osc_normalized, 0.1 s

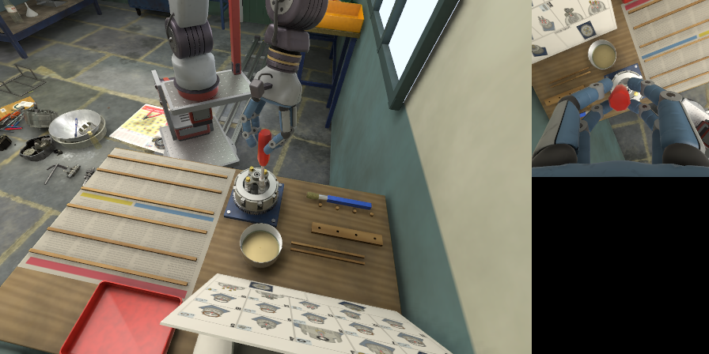R 866 12 258, 19 -26 -95, -82 -57 -1, 20, tips 18 -18 147, 18 18 147, -18 18 147, -18 -18 147. Camera 1223 -175 626, -56 31 -77, 43 90 5

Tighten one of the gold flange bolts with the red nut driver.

[0.000, 0.000, 0.005, 0.000, 0.001, 0.223, 0.69, 0.000, 0.000, 0.000, 0.000, 0.000, 0.000, 0.000, 0.000, 0.000, 0.000, 0.000, 0.000]
